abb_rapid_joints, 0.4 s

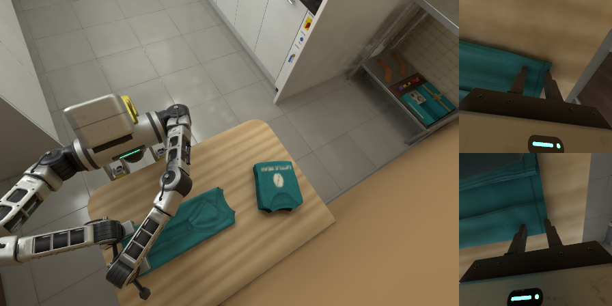R joints 118 43 -111 124 -74 78 -104, 347 -144 821, 0 0 -100, 0 -100 0, 35. L joints 106 -21 -111 43 -60 84 60, 473 -143 821, 0 -1 -100, 1 -100 1, 34. Torso joints 229. Base. Camera 534 68 1768, -30 30 -91, 49 86 12
T_ROB_R: MoveAbsJ [117.7,43.1,-110.8,123.9,-74.0,78.4,-104.4], vmax, fine, tool0;
T_ROB_R: g_MoveTo 35.4;
T_ROB_L: MoveAbsJ [106.0,-21.2,-110.9,42.7,-59.9,83.6,59.7], vmax, fine, tool0;
T_ROB_L: g_MoveTo 33.9;
Set_torso [228.6];
Set_base [0.0,0.0,0.0];

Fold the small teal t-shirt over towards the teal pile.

T_ROB_R: MoveAbsJ [117.2,43.1,-111.1,123.9,-74.6,78.1,-104.4], vmax, fine, tool0;
T_ROB_L: MoveAbsJ [105.2,-21.2,-111.3,42.8,-60.2,83.0,59.8], vmax, fine, tool0;
Set_base [-0.1,0.0,0.0];
